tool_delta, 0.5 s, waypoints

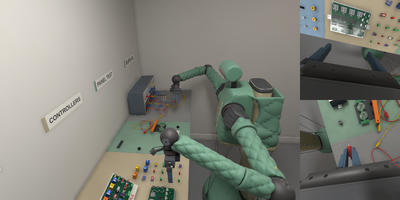R 176 789 1732, -12 90 -41, -96 0 28, 12. L 39 732 746, 0 100 0, 20 0 98, 110. Base. Camera 987, -4 40 91, 100 10 0

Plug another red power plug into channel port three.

R473556457482500540488 L500500500500500500500 B500500500
